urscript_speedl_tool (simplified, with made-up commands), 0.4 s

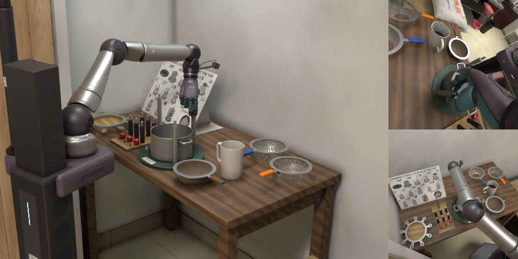R 7 762 2155, 2 97 25, -7 25 -97, 14, tips 16 31 124, 24 60 125, 6 60 125, -10 43 56, -22 42 51. Base. Camera 937, 0 36 93, 100 -1 0

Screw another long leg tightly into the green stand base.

speedl(in_tool([-0.001, 0.000, -0.001, 0.01, 0.01, 0.00]), a=5)
rq_move(211)
set_thumb([-0.001, -0.034, 0.009])
set_index([0.003, 0.018, 0.004])
set_middle([-0.001, 0.019, 0.004])
set_ring([0.000, 0.000, 0.000])
set_little([0.000, 0.000, 0.000])
set_base([0.000, 0.000, 0.000])
